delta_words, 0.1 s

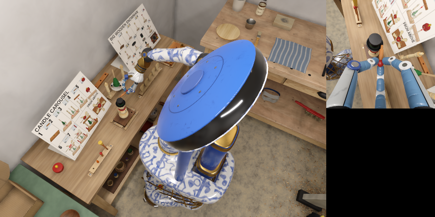R -201 1069 760, -51 79 -34, -35 17 92, 10, tips 0 -13 146, 11 7 146, -11 6 146. Base. Camera 1281, 0 86 51, 100 0 0

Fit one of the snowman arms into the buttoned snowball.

R right 15 down 26 away 33 tipaway 9 ccw 13 tipleft 6 close 10t500510495i487493492m513493492 B500500500
